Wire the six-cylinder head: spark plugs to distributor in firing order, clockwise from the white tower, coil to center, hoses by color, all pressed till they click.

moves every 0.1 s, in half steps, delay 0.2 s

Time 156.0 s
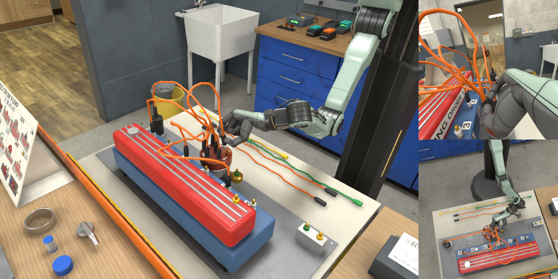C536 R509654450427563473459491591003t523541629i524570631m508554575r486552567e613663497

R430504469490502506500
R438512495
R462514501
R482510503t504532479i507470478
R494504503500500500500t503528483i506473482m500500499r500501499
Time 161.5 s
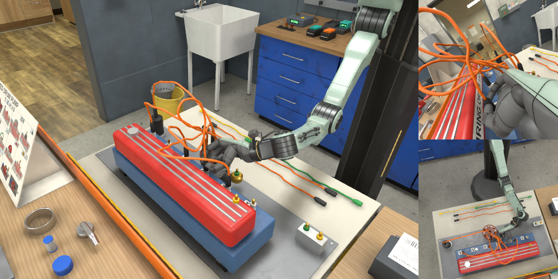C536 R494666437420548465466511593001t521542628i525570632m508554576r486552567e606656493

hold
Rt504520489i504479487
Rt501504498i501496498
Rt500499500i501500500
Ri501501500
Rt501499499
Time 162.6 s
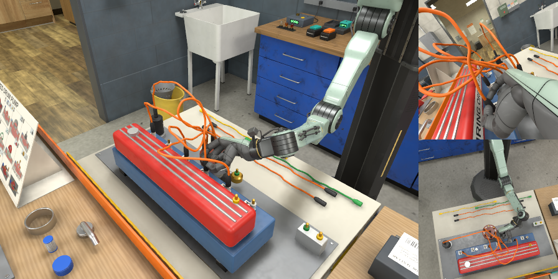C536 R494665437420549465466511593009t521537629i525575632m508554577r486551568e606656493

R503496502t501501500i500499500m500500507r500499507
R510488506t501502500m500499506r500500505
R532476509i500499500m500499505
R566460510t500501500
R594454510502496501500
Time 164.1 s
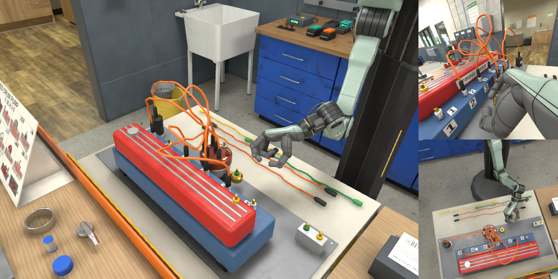C536 R547669438466573441409491542010t522536629i523577631m508553590r486549579e634682520

R579542499525436496500
R577542498525436496500
R577542498524436498500
R579544499523436497500
R576544500523436497500
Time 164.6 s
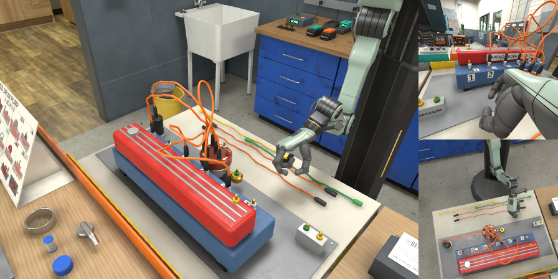C536 R573682438504589454404491475010t522536629i523577631m508553590r486549579e640685531

R573542501523438497500
R558534499515450497500
R540522498511464497500
R521512500506480497500
hold
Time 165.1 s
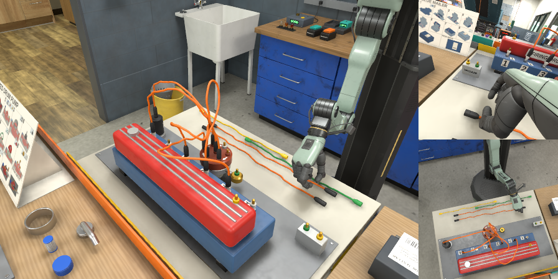C536 R589691438522594474425499434010t522536629i523577631m508553590r486549579e641686533

hold
hold
hold
hold
hold
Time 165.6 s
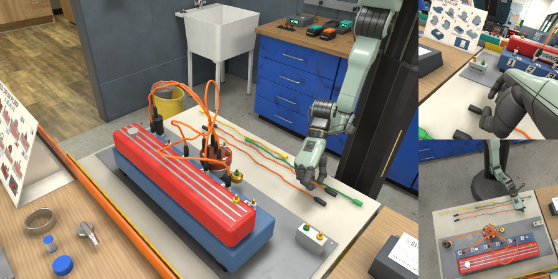C536 R589691438523594475425500434010t522536629i523577631m508553590r486549579e641686533

hold
hold
R504512493
R509528489
R516542484
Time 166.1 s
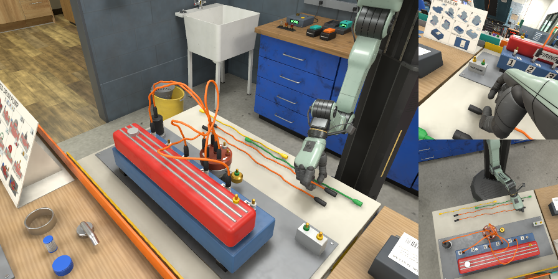C536 R589692438523594475425500434010t522536629i523577631m508553590r486549579e641686533

R518552480501502503500
R512552486
R507544492500500500500
R502530497
R500518500t500501500i500498500
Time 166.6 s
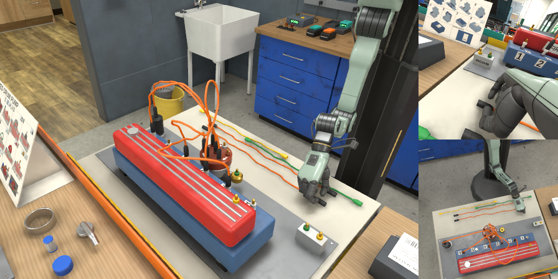C536 R593705434522594475425500434010t522536629i523577631m508553590r486549579e645687536

R502508501t500504500i500495500
R502504501i501495500
R500502500i501495500
Rt500502500i501495500
Rt501503498i501494497m500500499
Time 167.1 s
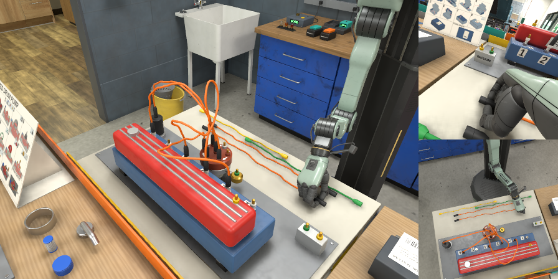C536 R593707434522594475425500434004t522539629i524572631m508553590r486549579e645687537

Rt502515492i503484490m500500496r500500497
R500504500t503526484i505476482
Rt503523487i505479486m500500496r500500496
Rt502520490i503481489m500500496r500500497
Rt502515494i503484493m500500496r500500497
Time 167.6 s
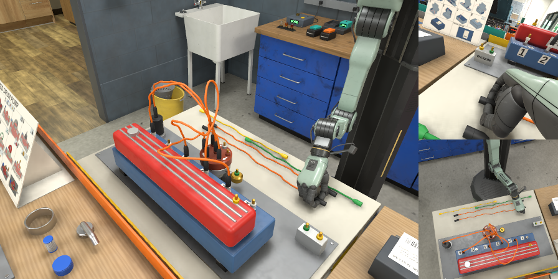C536 R593708434522594475425500434001t522541627i525570629m508553586r486549576e646687537

R500492500t502512495i503487494m500500496r500500497
R500476500t502513494i501485492m500500496r500501497
R497452498499498502500i501486492m500500496r500501497
R493424496501496505500t502513494m500500497r500501497
R483412493504490516500m500500497r500501497
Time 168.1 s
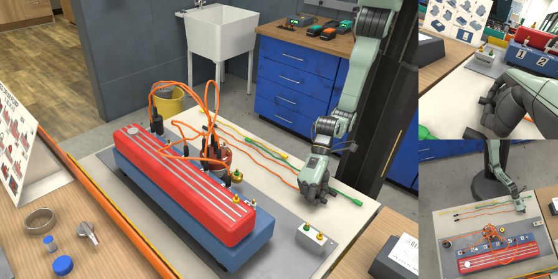C536 R593702434522594475425499434001t522541628i524570630m508553579r486550571e644686536

R467422486506476534500t503516493i503484491m500501497r500501497
R453438478510466547500t503517492i503483490r500501498
R448446475511464553500t503514493i502485491r500501498
R448448475511466553500t503517491i501482489
R449448476511466553500t504520489i502479487
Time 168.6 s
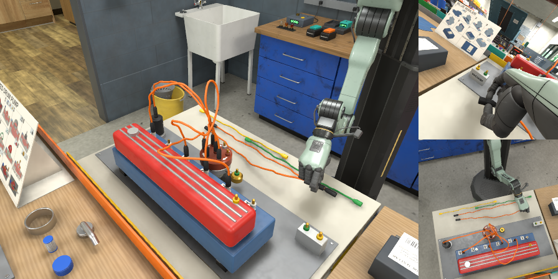C536 R582683430494598484446483418001t522541628i527570631m508554575r486551568e636683524

R449448476510466554500t504523487i502477484
R448448475510466554500t505526485i506475483
R449448476512468555500t505529482i507473480
R450448474514470556500i506473480
R450448474514470556500t505528483
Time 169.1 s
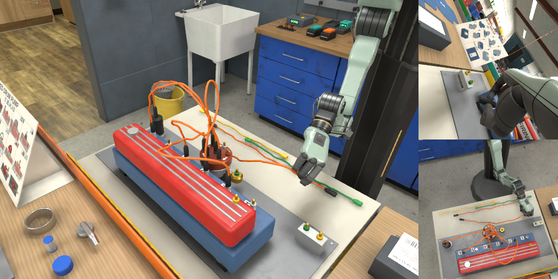C536 R565668423450586485486475404001t523541627i524569630m508554575r486552567e631679516

R450448474513470558500
R450450474513472558500
R450450474513474558500
R444458468511476550500
R431478456508484534500
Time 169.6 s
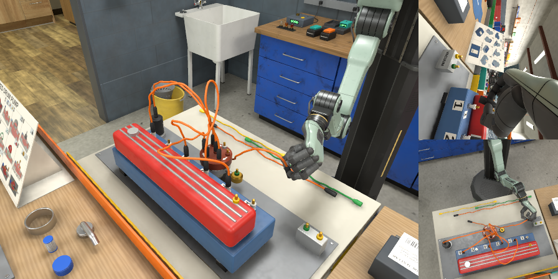C536 R550652415417551477522491403001t523541627i524569630m508554575r486552567e626676511

R420496447505492519500
R420510447
R435516456499498502500
R459516472
R480512486
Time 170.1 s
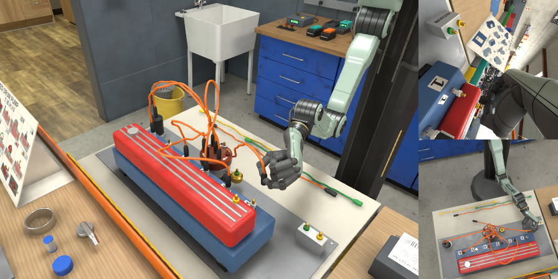C536 R530650402412537472531500405001t523541627i524569630m508554575r486552567e616669503

R494506494
Rt504524487i506476484m500501499r500501499
Rt503520490i504479487m500501498
Rt503516492i504483490
Rt502512494i503486492
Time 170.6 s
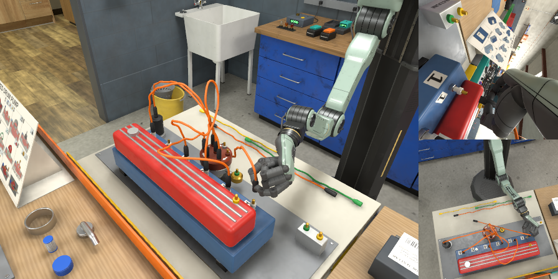C536 R527652400412537471531500405002t523541627i524569630m508555574r486552566e615668503

Rm500500501r500500501
hold
R500506500499500502500
R500518500494500506500
R500528500493500508500
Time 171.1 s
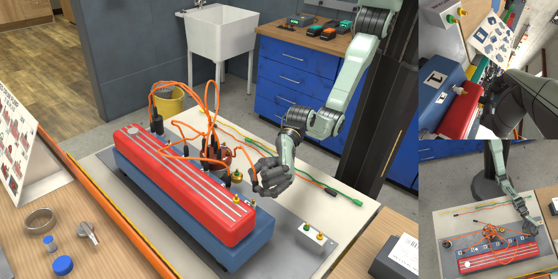C536 R527653400411536471531499405002t524540628i526569631m508555575r486553567e615668503

R500536500494500506500t502515494i502485491m500499501
R500532500495504504500t502518492i502482489
R502526501498508503500t501514494i499485491
R500514500499502502500t502516492i496484489
R500512500500488500500t504519490i502481488
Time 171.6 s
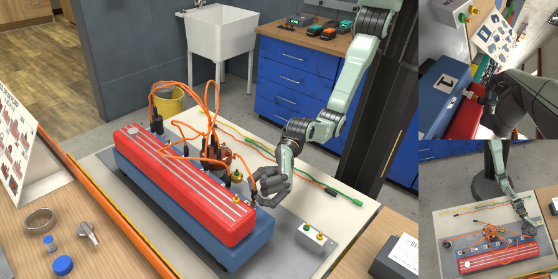C536 R527660400409531472528497404002t522541628i527569630m508554576r486553567e619672506

R499510502497488501500
R499512502496504502500t503515493i503485491m500501499r500500499
R498512499496514502500t503516492
Rt503519490i504481488r500499500
Rt504523488i505479486m500500501
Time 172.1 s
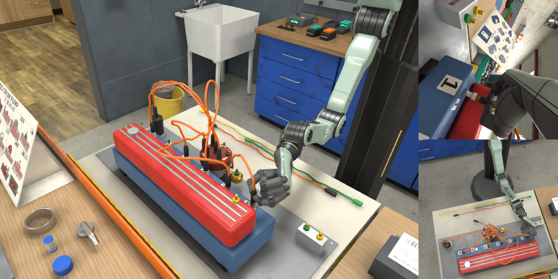C536 R527662400409528471528494404002t523540628i524569630m508555575r486552566e620672508

Rt505525486i506476484m500499501
Rt505528483i506474481r500500501
Rt505529482i506473480
hold
hold
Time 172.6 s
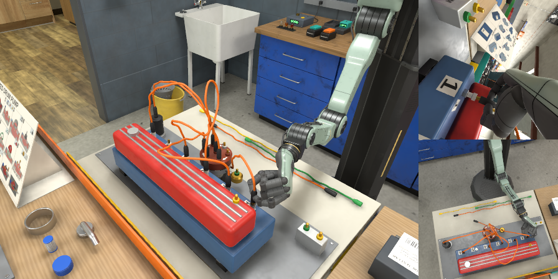C536 R527662400408528472528494404001t522541627i524569630m508554576r486552567e620673508

R500516500500492504500
R498522499498488508500
R497524501496500507500
R497522501498516503500
R497524498499524502500
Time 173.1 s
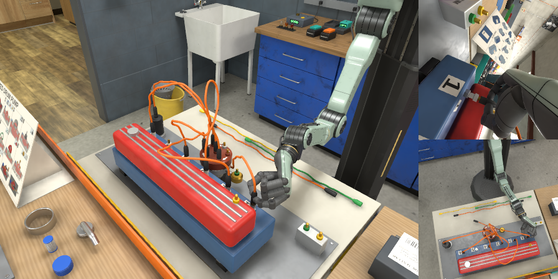C536 R527663400408523468531493405001t522542627i525569630m508554576r486552567e621674510

R497526498499514502500
R498526499500494500500
R497524501503480499500
R495524501503476499500
R495526501503476499500
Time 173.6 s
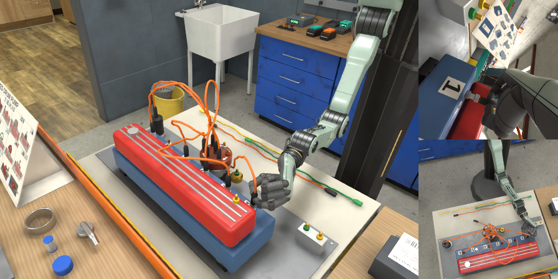C536 R527663400407522470528491404001t520542627i525570630m508554576r486552567e622674510

R496526500502476501500
R496526500503490499500
R497524498503508499500
R497524498503520499500
R497526498503524499500
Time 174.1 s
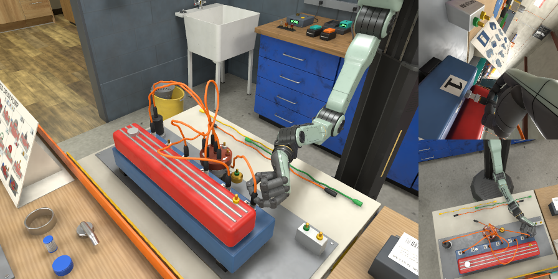C536 R527663400411521461538491408001t520542627i525570630m508554576r486552567e620674511

R497520498502524501500
R497518498502522501500
R497518498503514499500
R496518500503498499500
R496520500502484501500
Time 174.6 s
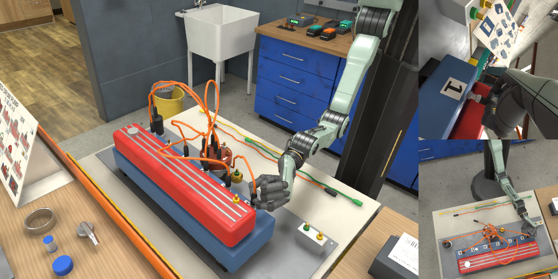C536 R527664400405522477521491403001t521542627i525569630m508554576r486552567e623674508

R496520500503478502500
R496520500504478500500
R496520500503476499500
R497518498503486499500
R499514497506504497500
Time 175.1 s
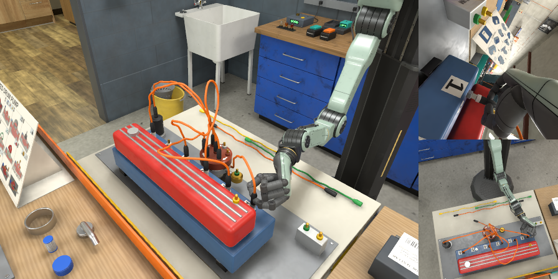C536 R527664400410521461538491408001t521542627i525570630m508554576r486552567e620674511

R499512497509518496500
R499506497509518496500
R501500498508510498500
R500498500505504499500
R500498500
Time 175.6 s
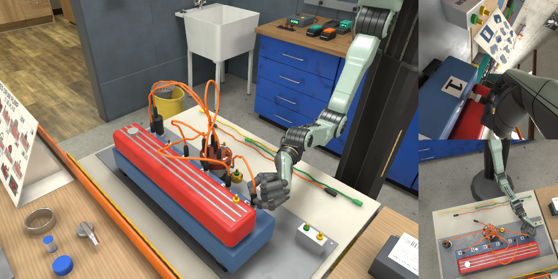C536 R527664400408526470530495405001t522542627i525569630m508554576r486552567e621673509

hold
Rt504528482
hold
Rt502517491i503483490
Rt500502499i500498499
Rt500499500i500499500
Ri499500500
Rt500500499i500500499
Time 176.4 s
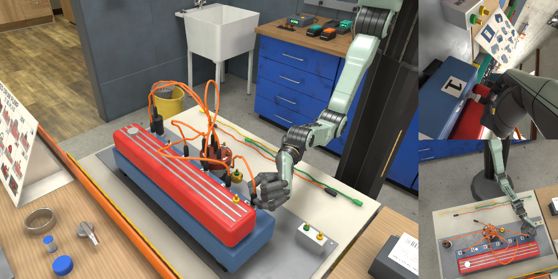C536 R527664400408527471529496404004t522539628i524571631m508554576r486552567e621673509

Rt500500499i500501499
Rt500497499i500504499
Rt500495500i499507500m500499506r500498505
Rt500495501i499507500m500499507r500499506
Rt500499501i499503500m500500507r500499506
R503496502t500501501m500500507r500499507
R513488505i500499500m500500506
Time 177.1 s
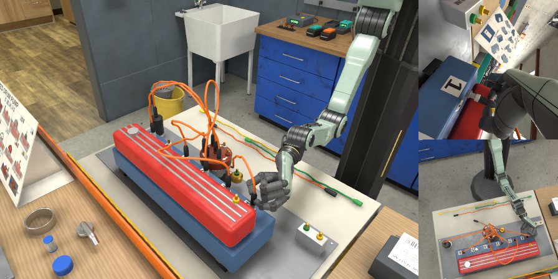C536 R527664400408527471529496404012t522534628i523578630m508553581r486550572e621673508

R532474516m500499505r500498505
R558460536i500499501
R572454560499504497500
R566462582497512494500
R538482598495522485500
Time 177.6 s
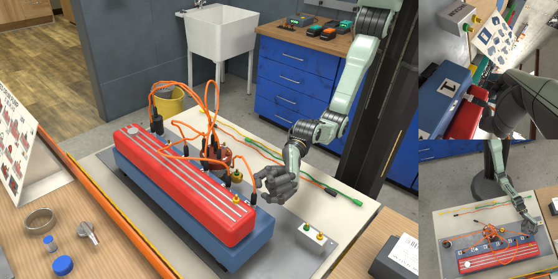C536 R536657406408527471529496404010t522535629i523577630m508552589r486548579e627677513

R498508607492536477500
R472526613492546474500m499500501
R466532616490550473500
R467532617489550475500
R467532617489552475500
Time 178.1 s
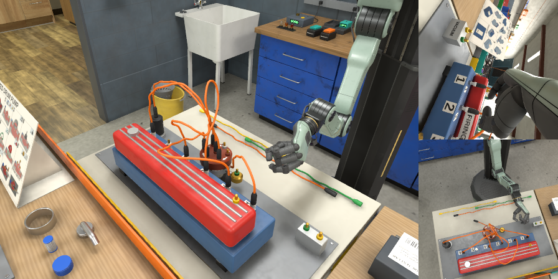C536 R540658435409542495499487401010t522535629i523577631m508552589r486548579e634683524

R467534615489554475500
R467534615489554475500
R466536616489556475500
R463538617488558477500
R460542613490558478500
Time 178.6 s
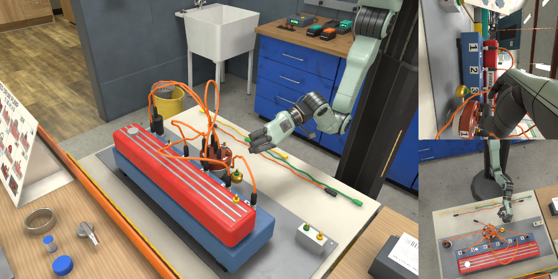C536 R532668468428564529450482415010t522535629i523577631m507552590r486548579e634684529

R453548609491560476500
R446554605491560476500
R439562599491560476500
R442560584494554478500
R455546562497542482500
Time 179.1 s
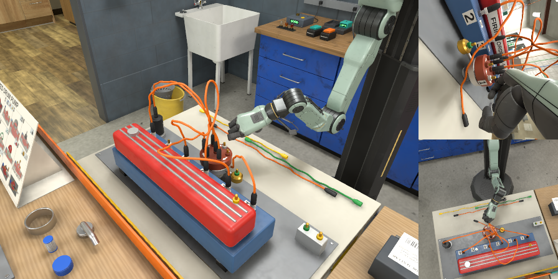C536 R522681499467580550411490456010t522535629i523577631m507552590r486548579e623681529

R471528539497526489500
R487512515499512497500
hold
R500500500
hold
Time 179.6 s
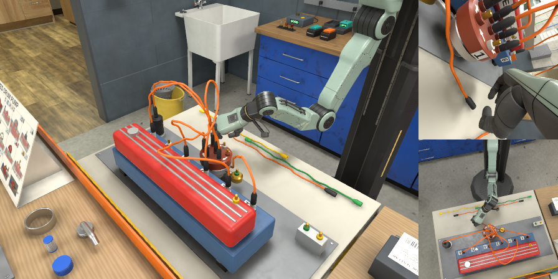C536 R514690511491584553401500483010t522535629i523577631m507552590r486548579e615678528

R499506502
R498518499
R498534499501498498500
R498548499503498499500
R498552499
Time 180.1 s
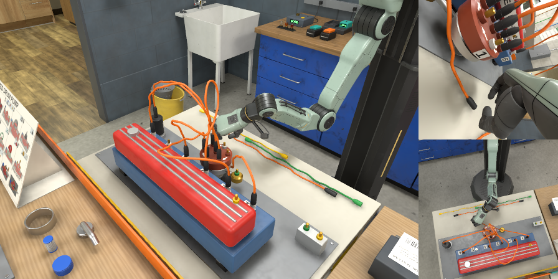C536 R514693511490584553402500482010t522535629i523577631m507552590r486548579e617678528

R498546499
R500536500
R500522500
R500512500t500503500i501496500
R500506500t500505500i501495500
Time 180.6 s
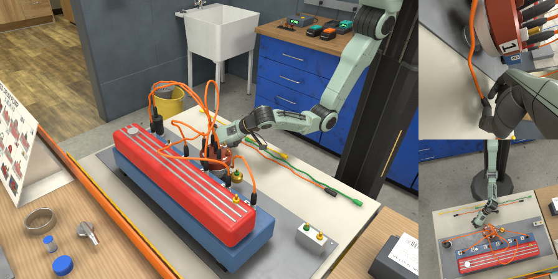C536 R513705511490583554402500482010t522535629i523577631m507552590r486548580e619680530

R500504500500498500500i501495500
R502506501i500495500
Rt500497500i500495500
R502506501t501507496i502491496m500500498r500501499
Rt502519489i504481488m501500496r500500497
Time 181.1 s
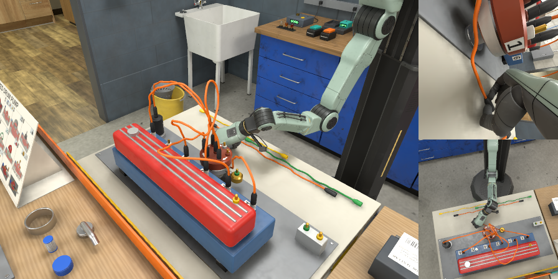C536 R513706510489583554402500481004t522539629i524572631m507552590r486548579e620680530

R502506501t504530481i506474481r500500496
Rt504529482m500500496
Rt505530481i506472481m500500496r500500497
R502496501m500500496r500500497
R502478501m500500496r500500497
